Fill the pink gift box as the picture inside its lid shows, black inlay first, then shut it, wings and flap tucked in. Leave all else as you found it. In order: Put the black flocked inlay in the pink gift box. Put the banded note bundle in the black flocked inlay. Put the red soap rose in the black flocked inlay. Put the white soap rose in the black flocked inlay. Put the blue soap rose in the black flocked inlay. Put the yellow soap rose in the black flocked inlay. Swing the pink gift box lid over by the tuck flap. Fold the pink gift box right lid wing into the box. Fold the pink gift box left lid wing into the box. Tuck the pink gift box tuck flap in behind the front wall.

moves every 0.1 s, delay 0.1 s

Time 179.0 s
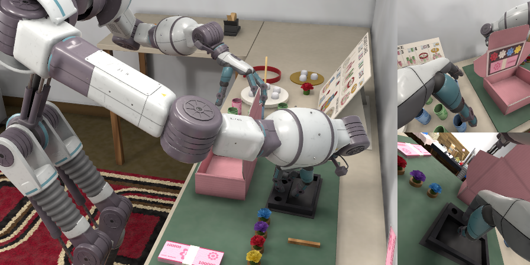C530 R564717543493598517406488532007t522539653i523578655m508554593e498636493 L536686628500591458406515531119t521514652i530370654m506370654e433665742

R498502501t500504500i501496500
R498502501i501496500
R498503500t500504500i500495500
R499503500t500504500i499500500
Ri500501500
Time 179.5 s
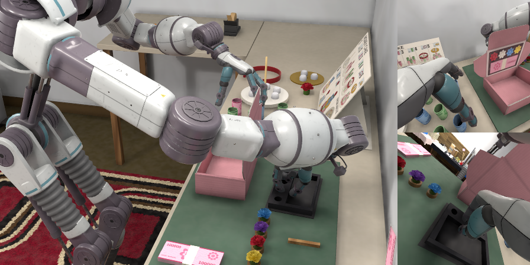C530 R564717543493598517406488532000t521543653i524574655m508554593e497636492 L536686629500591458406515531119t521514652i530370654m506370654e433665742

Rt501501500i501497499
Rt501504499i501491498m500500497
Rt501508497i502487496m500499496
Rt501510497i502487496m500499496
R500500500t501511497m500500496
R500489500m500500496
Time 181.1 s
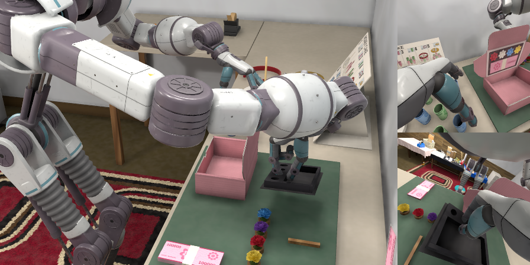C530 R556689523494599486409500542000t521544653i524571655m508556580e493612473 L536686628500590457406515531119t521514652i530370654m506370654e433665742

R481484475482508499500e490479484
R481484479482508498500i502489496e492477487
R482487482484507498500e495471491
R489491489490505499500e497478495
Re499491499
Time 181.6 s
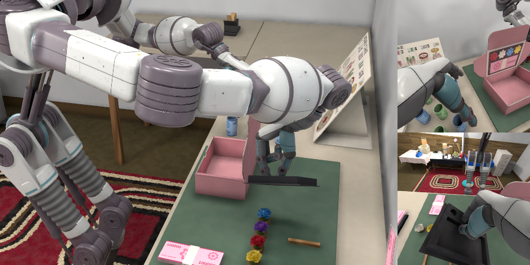C530 R546679508493588454417520552000t521544653i524571655m508556579e488595464 L536686628500591457406515531119t521514652i530370654m506370654e433665742

Rt502510497i501492497
Rt502506499i500495499
Rt502505499i500496499m500500501
Rm500500502
R496497497496502498500
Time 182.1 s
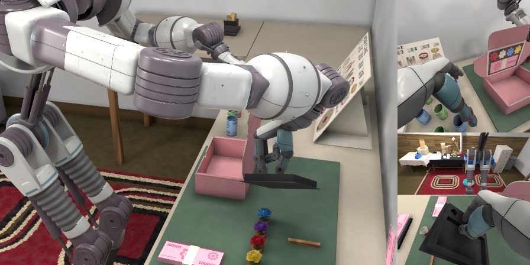C530 R546679508492588453417520552000t521544653i524572655m508556579e488595465 L536686628500591458406515531119t521514652i530370654m506370654e433665742

R489493491490506496500m500500502
R484490488487509493500
R484490488488510490500
R486491490489511489500t502506498i501494498
R487493492489511489500t502507498i501493498m500500499
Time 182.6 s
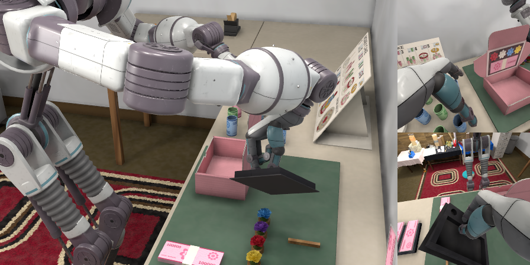C530 R539674502495578438429540557000t521544653i524572655m508556581e482589458 L536686628500590457406515531119t521514652i530370654m506370654e433665742

R488493494490511488500t502509497i501492497m500500498e488487489
R489493495491512488500t502510497i501491497e487486489
R490494496492512488500t502511497i501490497
R491495497493513488500m500500499
R492497499494513487500i502489497
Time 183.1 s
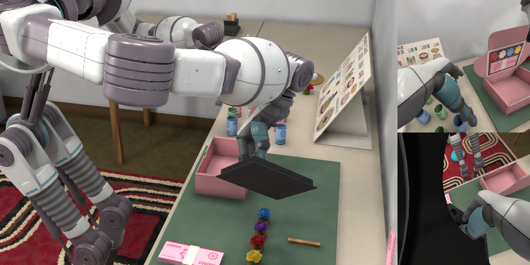C530 R534670499496568426451563560000t521544653i524572655m509556580e476584453 L536686629501590457406515531119t521514652i530370654m506370654e433665742

R493496499495513487500
R493496500496513487500
R493496501496514487500
R494497502497514487500e490494493
R494497504499514487500e489493493
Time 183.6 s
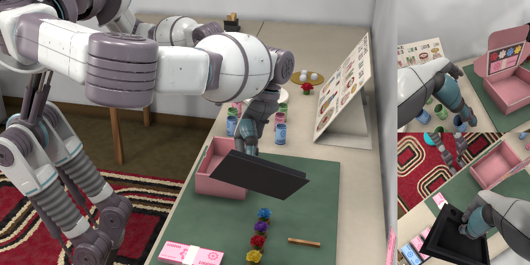C530 R529668499491561421488578561000t521544653i525571655m509556579e469581448 L536686628500591457406515531119t521514652i530370654m506370654e433665742

R493497505500514487500
R492497505500514487500
R492499505501514487500
R493498506501514487500
R492498508502514487500
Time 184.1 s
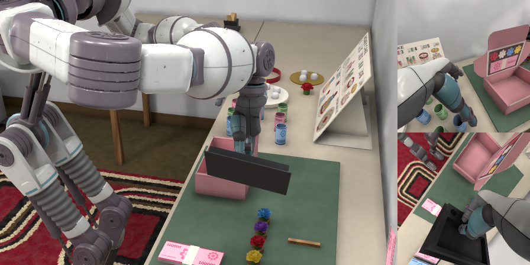C530 R525667501485563424524577559000t521544653i525571655m509556579e462580443 L536686628500591457406515531119t521514652i530370654m506370654e433665742

R491498510502514487500
R490499512502514487500
R490499513503514488500t503512496
R489499514503514488500e493500495
R489500515503514488500
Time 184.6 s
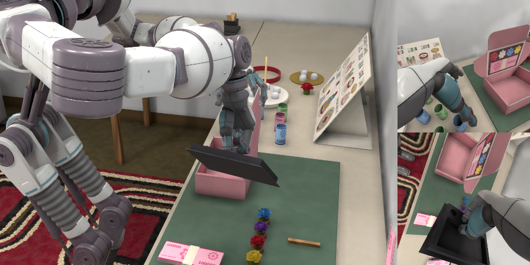C530 R520666507482569430554567552000t521544653i525571655m509556579e458581440 L536686628500591457406515531119t521514652i530370654m506370654e433665742

R489501517504514488500
R490500519505515488500
R490503521506515489500
R491504524507514489500
R492505526507514489500
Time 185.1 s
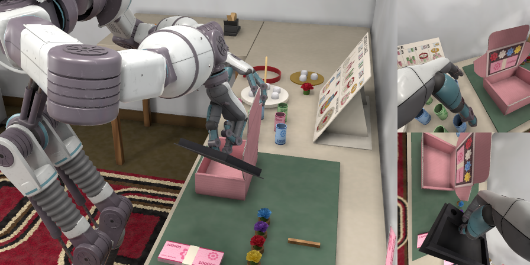C530 R514667519480580443581546536000t521544653i525571655m509556579e457585440 L536686628500591458406515531119t521514652i530370654m506370654e433665742

R491505526507514489500e509509505
R492506528508514489500e512508507
R494507530508514489500e517513510
R497510533508514489500e523519515
R502512538508514489500
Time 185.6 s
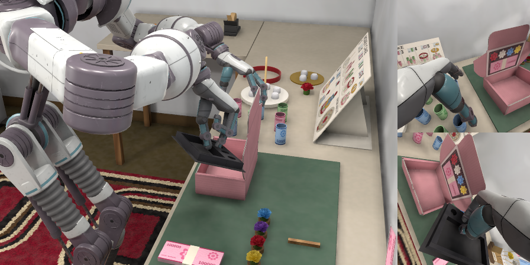C530 R511671534484589458595526519000t521544653i525571655m509556579e463590443 L536686628500591458406515531119t521514652i530370654m506370654e433665742

R507516542507514489500
R511520545507513490500e540531536
R513521547508513489500e539532540
R513521547508514489500e536535543
R512522545507513489500e532537544
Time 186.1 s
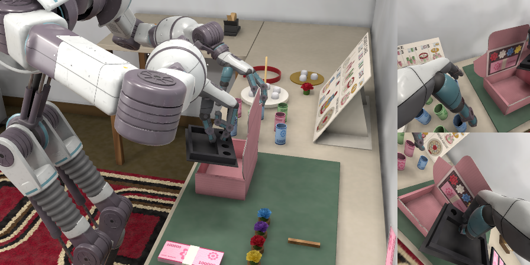C530 R516680557494596474600504495000t521544653i525571655m509556579e482605459 L536686628500591458406515531119t521514652i530370654m506370654e433665742

R513522542507512490500e525536542
R514524530505509492500e516531532
R514524513502505496500e506519517
R510518502
R505508499501500499500
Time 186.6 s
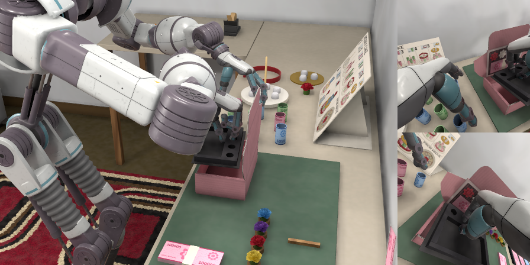C530 R524694576505598483596491475000t521544653i525571655m509556579e494623478 L536686629500591458406515531119t521514652i530370654m506370654e433665742

Rt503509497i501492497
Rt503506498i500495498
Rt502505499i500496499m500500501
Ri500496499
Rm500500502
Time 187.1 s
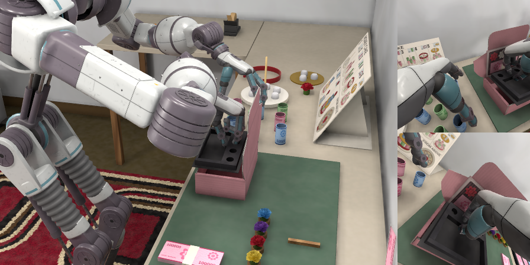C530 R525695576506599484596491475000t522544653i524572655m509556579e493623478 L536686629500591458406515531119t521514652i530370654m506370654e433665742

hold
hold
Re497508499
Re490523497
Re485534497
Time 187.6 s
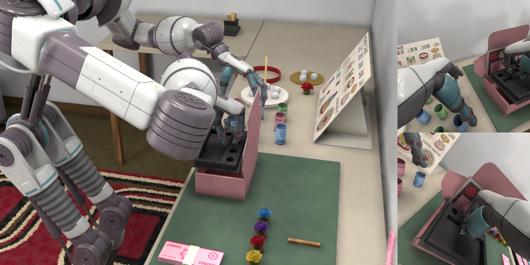C530 R525695576506599484596491475000t522544653i524572655m509556581e493624478 L536686629500591458406515531119t521514652i530370654m506370654e433665742

Ri501495498e483536498
R500500499e482536499
Re481535501
Rt501506498i501494499e481535503
Rt501508498i501493498m500500499e481534504
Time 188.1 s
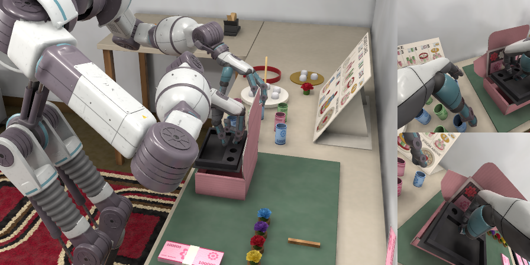C530 R525694576505599484597491475000t522544653i524572655m509556581e482647477 L536686628500591458406515531119t521514652i530370654m506370654e433665742

Rt501506498i501494498e481534506
Rt500505499i500495499e480533507
R500500500t501506498e480532509
Rt501508498i501493498m500500499e480531510
Rt501509497i501492497e479530511
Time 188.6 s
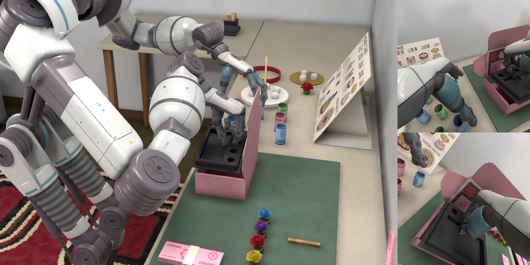C530 R525694576505599484597491476000t522544653i524572655m509556580e471665481 L536686628500591458406515531119t521514652i530370654m506370654e433665742

Rt501510497i501491497e479529513
Rt501509498i501492498m500500499e479529514
R500501499t501509497i501491497e478529515
Rt502510497i502489497e478527517
Rt501509497i501491497e478526518
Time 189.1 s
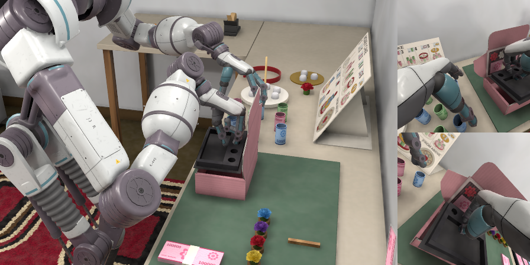C530 R525695576505599484597491476000t522544653i524572655m509556579e461678487 L536686628500591458406515531119t521514652i530370654m506370654e433665742

R500501500499501499500t502511497i502490497e478525520
Rt501510497i501491497e478525521
R500500500t501511497i501490497e478524522
Ri502489496e477523523
Re477521524
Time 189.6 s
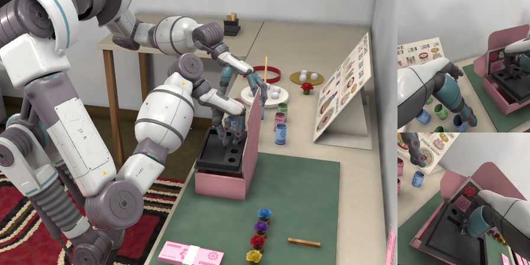C530 R525695576505599484596491475000t521544653i524571655m509556579e447694501 L536686628500591458406515531119t521514652i530370654m506370654e433665742

R500500500e477520525
Re484514518
hold
Rt502510497i501492498
Rt502506498i500496499
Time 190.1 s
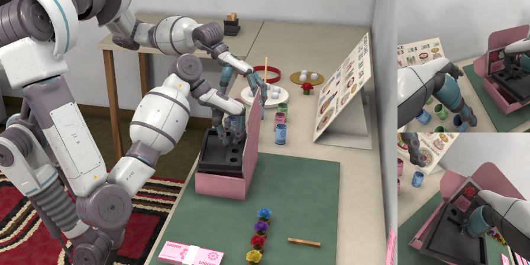C530 R525694576506598484596490475000t521544653i525571655m509556579e440699508 L536686629500591458406515531119t521514652i530370654m506370654e433665742

Rt501505499i500497499m500500501
Ri500496499m500500502
R503502500498502501500
R509505500496506502500m500500502
R511507500495507502500
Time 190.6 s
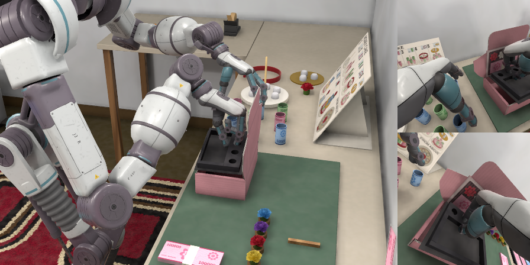C530 R525695575504598481596491473000t521544653i524572655m509556580e441699509 L536686628501591458406515531119t521514652i530370654m506370654e433665742

R509507501495506501500
R506507501497504501500i501495498
R502508500
R500509499
R500510499
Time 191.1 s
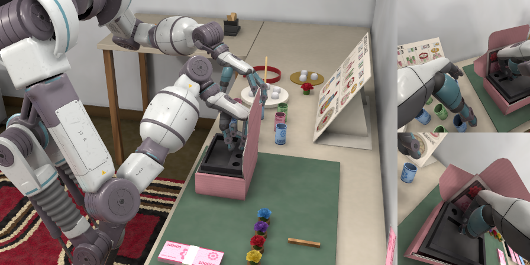C530 R529700575500597476594491466000t521544653i524572655m509556582e444699513 L536686628500591458406515531119t521514652i530370654m506370654e433665742

R500512500
R500515500
R500518500
R500520500
R500520501
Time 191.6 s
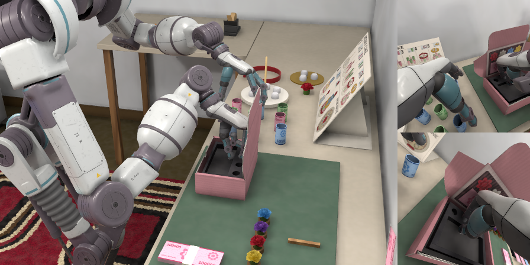C530 R529709575500597476594491466000t521544653i524572655m509556582e439701513 L536686628500591458406515531119t521514652i530370654m506370654e433665742

R500518500
R500516500
R500513500e496501496
R500507500
hold
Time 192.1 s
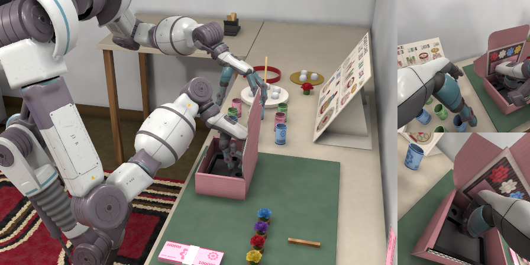C530 R529716575500597476594491466000t521544653i524572655m509556582e436702512 L536686628500591458406515531119t521514652i530370654m506370654e433665742

hold
R499500500500500499500
R498501500499500496500t501502499i500498499
R497501501498500494500t500499500i500501500
R496500501498500491500
R496500501498500490500
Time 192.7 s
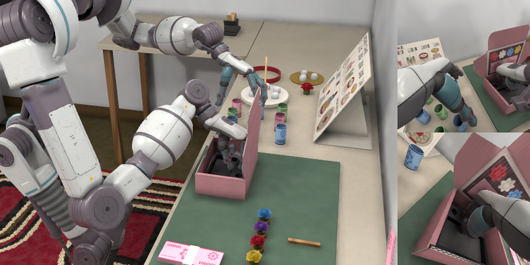C530 R528716575507596474593484467001t521544653i524574655m509556582e434702510 L536686628500591458406515531119t521514652i530370654m506370654e433665742

R496501501497500491500t500498501i500500499
R497501501498500493500t501497500i500501499
Rt501496500
R500502500t501495500
Rt501495501i500499500
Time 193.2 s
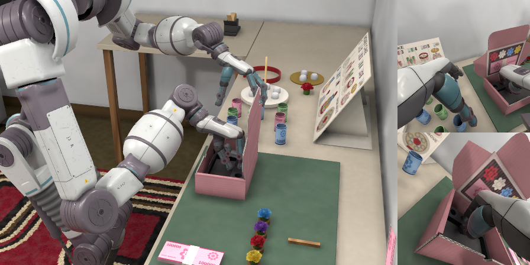C530 R527716576518594472590472467002t521543652i524576654m509556582e431703508 L536686628500591458406515531119t521514652i530370654m506370654e433665742

Rt501496501i499501500m500499511
R500500500t501500500i500499500
R499491500t502506499i501493498m500500505e505498499
R499479500t502512497i502488496m500500496e510497500
R498467501t501512497i501489497m500500496e505501511
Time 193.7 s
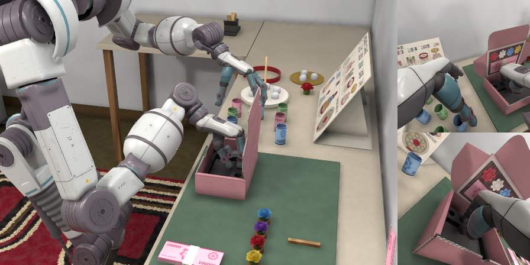C530 R527712576519594472590472467000t522548651i525569652m509555589e433702508 L536686628500591458406515531119t521514652i530370654m506370654e433665742

R496460501t499492502i499507503m500500503e493510529
R495457501m500499505e493511534
R494458501
R495465501m500500502
R497475500
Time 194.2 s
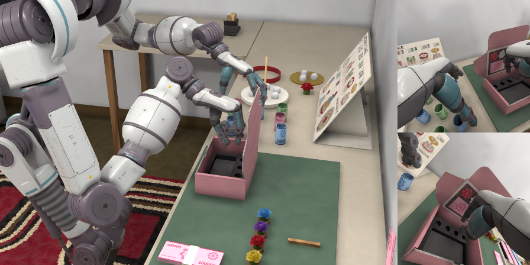C530 R525691577519594472590472468003t521541653i524575655m509554592e432705519 L536686629501590457406515531119t521514652i530370654m506370654e433665742

R499487500
R500495500
hold
hold
B499500500
B491500500
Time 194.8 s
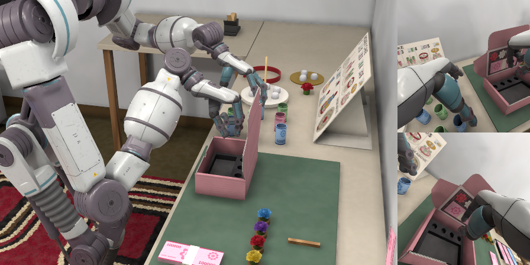C530 R524687576518594472590472467004t521540653i524576655m509554593e436704521 L536686628500591458406515531119t521514652i530370654m506370654e433665742

B476499500
B461498501
B452498501
B451498501
B459498500
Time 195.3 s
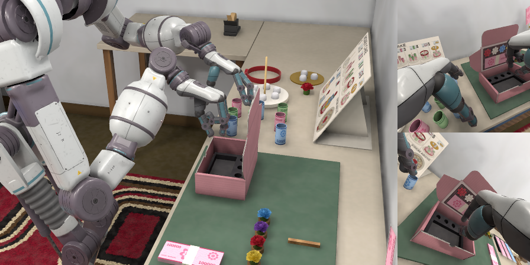C530 R507686581518594472591473468004t521540653i524576655m509554593e417704526 L519686633500591458406515531119t521514652i530370654m506370654e413665746

B474499500
hold
hold
hold
hold
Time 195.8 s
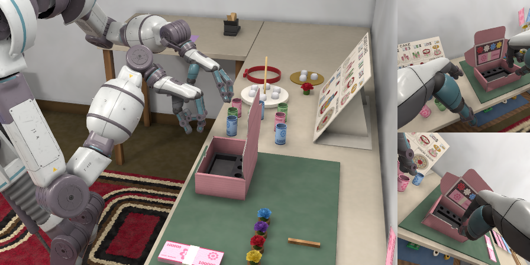C530 R498686583519594471590472468004t521540653i524576655m509554593e410704527 L510686635501591457406516531119t521514652i530370654m506370654e406665748

hold
hold
hold
hold
hold
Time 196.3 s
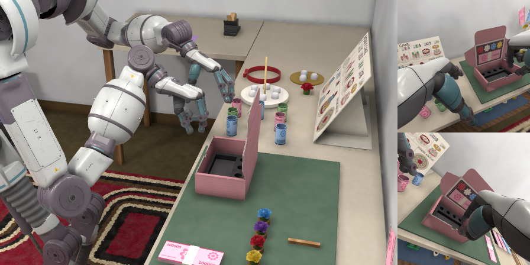C530 R498687583518594472591472468004t521540653i524576655m509554593e410704527 L510686635501591458406515531119t521514652i530370654m506370654e406665748

hold
Ri500502500
Rt500486503i499519501m499503509
Rt498460501i500549495m498523533
Rt498435489i500567483m496567545
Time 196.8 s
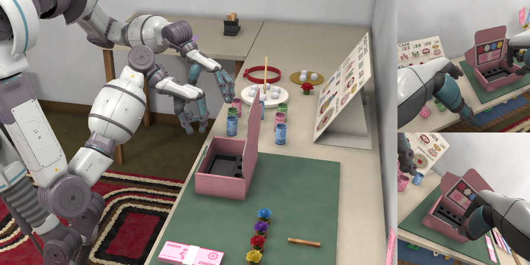C530 R498687583518594472591472468020t521532655i523588656m508556600e410704527 L510686635501591458406515531119t521514652i530370654m506370654e406665748

Rt500438480i505559476m498588527
Rt499457478i506533482m499579502
Rt501480485i505515489
Rt502492493m501517494
Rt502496496
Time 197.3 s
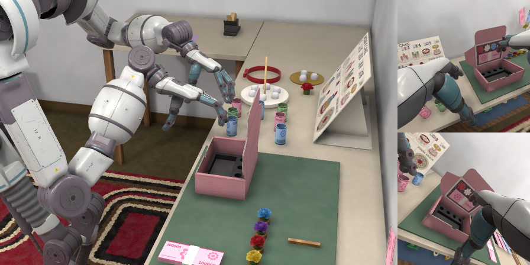C530 R498687583518594472591472468119t520458633i529658632m505658633e410704527 L510686635501591458406515531119t521514652i530370654m506370654e406665748

hold
Rt500499498
R500501496t500503501i500498503m500497503 L504500499
R500504483501500501500t500507505i500494506m500494506 L516501497
R500507469502499502500t500509509i500491508m500491508e480502480 L529501494
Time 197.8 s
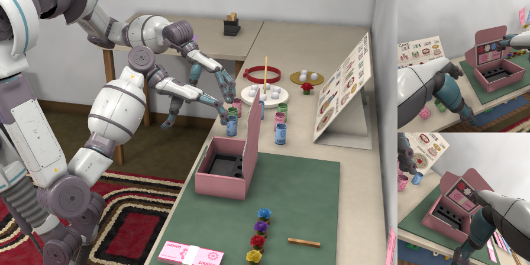C530 R498687580518594472591473468119t522458632i529657633m506657635e409705525 L513686634501590457406515531119t521514652i530370654m506370654e409666747

R500509457503499502500t500507508i500494505m500495505e467505482 L539502491
R499510452503499502500i501495504m500495504e465503477 L542502490501500499500
R499511450503499503500t500503502i501496504m500496503e470498468 L534501492
R499510450503499503500i500497503e474493463 L523500495
R499511451503500502500t499500500i499500500m500499500e474491463 L511500498
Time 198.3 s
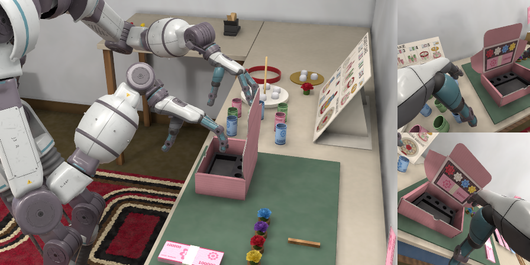C530 R498693555513597478593481468119t522467640i530648641m506649642e392704510 L531687630501591458406515532119t521514652i530370654m506370654e427669740

R498511451503500502500t500504502i500496501m500497501e474490464
R498510451503499502500t500498499i500499500m500500501e474488465
R499510451503499502500t500499499m500501500e474486466 L500500500
R500510451503499503500t500505503i500496503m500498501
R499511451503499503500t500501500i500501500m500501500
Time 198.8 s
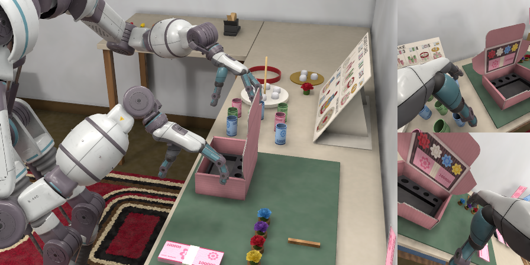C530 R497699528508598484594487469119t522468641i530646642m506648643e378698491 L532687630501591458406516531119t521514652i530370654m506370654e427670740

R499511451503499502500m500501500
R499511451503499502500e478481471
R499511450503500503500e481480472
R499511450503500503500e482481475
R500511451503499502500e482481477
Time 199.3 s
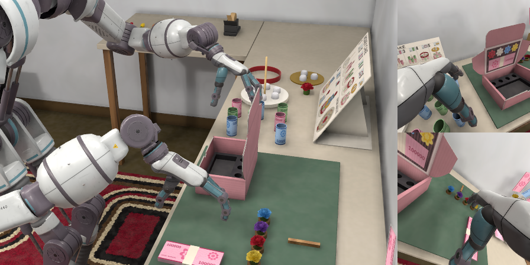C530 R496705504503599490595494469119t521469641i530648642m506648643e369690479 L532687630501591458406516531119t521514652i530370654m506370654e427670740

R500510455502499502500
R499507464502500502500
R499505475
R500502488500500500500
R500501497
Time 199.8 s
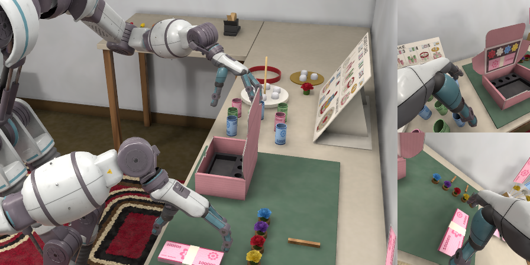C530 R495709484500600494595498470119t522470642i530648641m506648643e362681469 L532687630501591458406516531119t521514652i530370654m506370654e427670740

R500500500500500500500
hold
hold
R500511500t500499500i500499501m500499501
R500522500
R500524500
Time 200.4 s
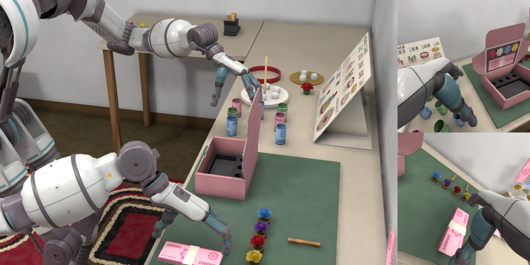C530 R495712484500600494595499470119t522469642i530647642m506648643e361681469 L532687630501591458406516531119t521514652i530370654m506370654e427670740

R500520499
R500516500
R500513500
R500507500
hold
